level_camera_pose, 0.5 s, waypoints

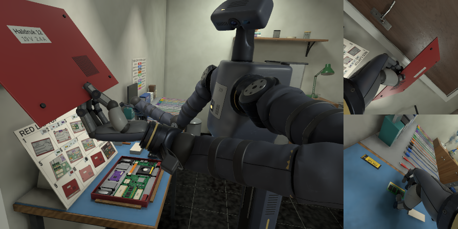R -203 508 1366, 0 100 0, 17 0 99, 25, tips 17 20 106, 16 75 108, 7 44 74, -10 40 66, -21 39 60. L -155 79 389, -50 -86 9, 86 -50 6, 0, tips 15 -41 124, 21 -53 125, 4 -51 125, -11 -48 118, -28 -53 108. Base. Camera 522, 1 29 96, 100 -4 0
R449627591500600500517500599025t500500500i500500500m500500500r500500500l500500500 L461520347450414509586450506000t500500500i500500500m500500500r500500500l500500500 B500500500

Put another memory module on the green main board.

R449632591500600500517500599025m500500499r500500499 Lt502462477i498521489m502513493r500502498
